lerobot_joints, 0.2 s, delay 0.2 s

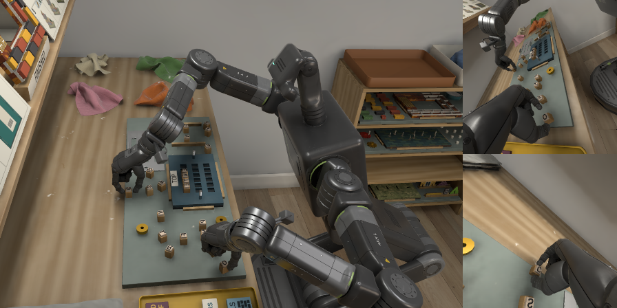R joints 130 9 -103 83 75 -74 78, 631 41 41, 0 0 -100, 100 0 0, 11, tips 15 28 124, 15 65 125, 6 43 74, -10 41 66, -21 39 59. L joints 112 89 -72 116 123 -80 -38, 410 333 60, 0 0 -100, -37 93 0, 18, tips 15 -23 124, 15 -70 125, 6 -43 74, -10 -40 66, -22 -39 59. Torso joints 93. Base. Camera 592 1049 894, -19 -79 -58, -98 18 8
{"right_j1.pos": 129.9, "right_j2.pos": 8.8, "right_j3.pos": -102.7, "right_j4.pos": 83.2, "right_j5.pos": 75.4, "right_j6.pos": -73.5, "right_j7.pos": 77.9, "right_grip.pos": 11, "right_thumb_x.pos": 14.9, "right_thumb_y.pos": 27.9, "right_thumb_z.pos": 124.4, "right_index_x.pos": 15.4, "right_index_y.pos": 64.6, "right_index_z.pos": 125.1, "right_middle_x.pos": 6.5, "right_middle_y.pos": 43.2, "right_middle_z.pos": 73.7, "right_ring_x.pos": -10.3, "right_ring_y.pos": 40.5, "right_ring_z.pos": 65.9, "right_little_x.pos": -21.2, "right_little_y.pos": 39.5, "right_little_z.pos": 59.2, "left_j1.pos": 112.3, "left_j2.pos": 89.3, "left_j3.pos": -72.2, "left_j4.pos": 115.8, "left_j5.pos": 122.9, "left_j6.pos": -80.1, "left_j7.pos": -38.2, "left_grip.pos": 19, "left_thumb_x.pos": 15.0, "left_thumb_y.pos": -23.3, "left_thumb_z.pos": 124.4, "left_index_x.pos": 14.9, "left_index_y.pos": -70.5, "left_index_z.pos": 125.1, "left_middle_x.pos": 6.3, "left_middle_y.pos": -42.9, "left_middle_z.pos": 73.9, "left_ring_x.pos": -10.0, "left_ring_y.pos": -39.8, "left_ring_z.pos": 65.8, "left_little_x.pos": -21.7, "left_little_y.pos": -38.8, "left_little_z.pos": 59.3, "t1.pos": 93.3, "forward.pos": 0.0, "left.pos": 0.0, "turn_left.pos": 0.0}

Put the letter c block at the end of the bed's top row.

{"right_j1.pos": 129.7, "right_j2.pos": 8.8, "right_j3.pos": -102.8, "right_j4.pos": 83.3, "right_j5.pos": 75.2, "right_j6.pos": -73.4, "right_j7.pos": 78.1, "right_grip.pos": 4, "right_thumb_x.pos": 14.9, "right_thumb_y.pos": 33.4, "right_thumb_z.pos": 124.5, "right_index_x.pos": 15.9, "right_index_y.pos": 58.6, "right_index_z.pos": 124.4, "right_middle_x.pos": 6.4, "right_middle_y.pos": 43.3, "right_middle_z.pos": 73.6, "right_ring_x.pos": -10.3, "right_ring_y.pos": 40.6, "right_ring_z.pos": 66.1, "right_little_x.pos": -20.9, "right_little_y.pos": 39.5, "right_little_z.pos": 59.1, "left_j1.pos": 112.3, "left_j2.pos": 89.2, "left_j3.pos": -72.2, "left_j4.pos": 115.8, "left_j5.pos": 122.9, "left_j6.pos": -80.1, "left_j7.pos": -38.2, "left_grip.pos": 19, "left_thumb_x.pos": 15.1, "left_thumb_y.pos": -22.6, "left_thumb_z.pos": 124.4, "left_index_x.pos": 14.7, "left_index_y.pos": -70.1, "left_index_z.pos": 125.0, "left_middle_x.pos": 6.3, "left_middle_y.pos": -43.1, "left_middle_z.pos": 73.9, "left_ring_x.pos": -10.0, "left_ring_y.pos": -40.3, "left_ring_z.pos": 66.1, "left_little_x.pos": -21.4, "left_little_y.pos": -38.7, "left_little_z.pos": 58.9, "t1.pos": 93.4, "forward.pos": -0.1, "left.pos": 0.0, "turn_left.pos": 0.0}
